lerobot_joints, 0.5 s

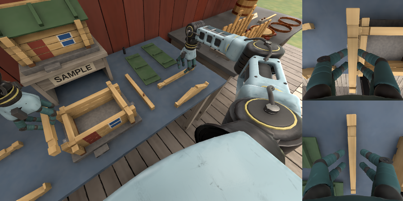R joints 77 72 -82 65 -92 84 -7, 479 -552 857, 0 0 -100, -100 0 0, 34, tips 18 -25 131, 19 25 131, -19 25 131, -19 -25 131. L joints 109 41 -106 100 -78 84 -33, 480 158 952, 1 1 -100, 1 -100 -1, 15, tips 19 16 130, 19 -16 130, -19 -15 130, -19 16 130. Torso joints 647. Base. Camera 114 -43 1337, 47 -33 -82, -57 -82 0
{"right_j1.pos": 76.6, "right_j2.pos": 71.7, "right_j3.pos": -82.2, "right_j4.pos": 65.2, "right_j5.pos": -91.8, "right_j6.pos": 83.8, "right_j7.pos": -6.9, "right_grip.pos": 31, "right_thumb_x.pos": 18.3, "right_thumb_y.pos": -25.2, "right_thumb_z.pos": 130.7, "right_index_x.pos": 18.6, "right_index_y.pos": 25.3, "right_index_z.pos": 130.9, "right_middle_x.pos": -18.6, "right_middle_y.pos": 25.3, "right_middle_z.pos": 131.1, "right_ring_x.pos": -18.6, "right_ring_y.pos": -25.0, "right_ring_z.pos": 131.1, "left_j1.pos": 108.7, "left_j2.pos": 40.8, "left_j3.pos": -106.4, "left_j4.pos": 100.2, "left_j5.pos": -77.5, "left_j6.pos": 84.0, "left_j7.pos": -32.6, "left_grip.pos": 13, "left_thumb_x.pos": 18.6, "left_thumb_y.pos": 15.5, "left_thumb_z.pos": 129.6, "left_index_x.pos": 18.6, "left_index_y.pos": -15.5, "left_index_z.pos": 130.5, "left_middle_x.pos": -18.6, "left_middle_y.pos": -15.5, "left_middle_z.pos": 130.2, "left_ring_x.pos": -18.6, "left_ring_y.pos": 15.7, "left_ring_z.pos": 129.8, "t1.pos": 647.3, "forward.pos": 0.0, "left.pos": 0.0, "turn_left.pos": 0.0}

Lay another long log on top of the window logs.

{"right_j1.pos": 76.6, "right_j2.pos": 71.8, "right_j3.pos": -82.2, "right_j4.pos": 65.3, "right_j5.pos": -91.8, "right_j6.pos": 83.8, "right_j7.pos": -6.9, "right_grip.pos": 31, "right_thumb_x.pos": 18.3, "right_thumb_y.pos": -25.4, "right_thumb_z.pos": 130.7, "right_index_x.pos": 18.6, "right_index_y.pos": 25.7, "right_index_z.pos": 131.1, "right_middle_x.pos": -18.6, "right_middle_y.pos": 25.8, "right_middle_z.pos": 131.1, "right_ring_x.pos": -18.6, "right_ring_y.pos": -25.4, "right_ring_z.pos": 131.1, "left_j1.pos": 106.9, "left_j2.pos": 35.2, "left_j3.pos": -106.2, "left_j4.pos": 98.6, "left_j5.pos": -77.8, "left_j6.pos": 81.9, "left_j7.pos": -28.8, "left_grip.pos": 0, "left_thumb_x.pos": 18.8, "left_thumb_y.pos": -9.5, "left_thumb_z.pos": 116.6, "left_index_x.pos": 19.6, "left_index_y.pos": 25.3, "left_index_z.pos": 100.5, "left_middle_x.pos": -17.6, "left_middle_y.pos": 24.5, "left_middle_z.pos": 101.2, "left_ring_x.pos": -17.6, "left_ring_y.pos": -23.3, "left_ring_z.pos": 102.8, "t1.pos": 647.4, "forward.pos": 0.2, "left.pos": 0.2, "turn_left.pos": 0.0}
